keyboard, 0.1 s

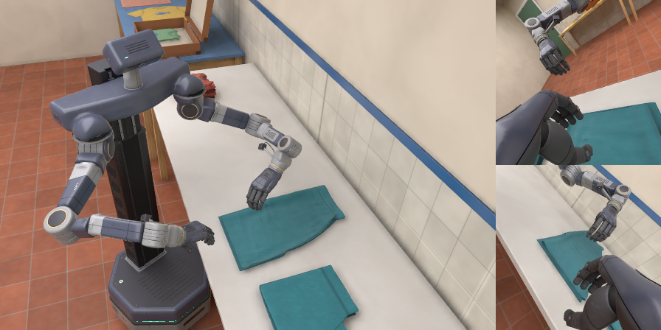R -151 1082 955, 15 98 15, 67 -22 71, 41, tips 15 18 124, 21 75 125, 4 75 126, -13 75 122, -28 77 109. L 49 1083 1165, -14 98 -15, 67 20 71, 41, tips 14 -19 124, 21 -75 125, 4 -75 125, -12 -75 121, -28 -78 110. Base. Camera 1226, 1 62 79, 100 -1 0

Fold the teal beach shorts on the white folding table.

B 4 -8 1.4
